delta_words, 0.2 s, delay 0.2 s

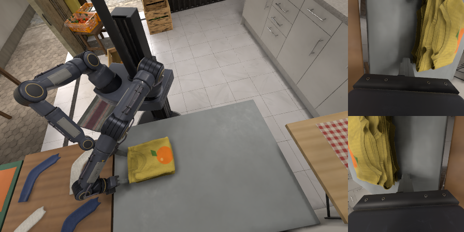R -415 891 304, 60 80 -4, -79 59 -17, 0. L -383 888 156, 53 80 27, 79 -59 17, 0. Base. Camera 911, -12 85 52, 99 14 0

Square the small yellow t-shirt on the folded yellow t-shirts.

R right 11 up 1 away 3 open 1 L right 12 away 2 open 1 B500500500
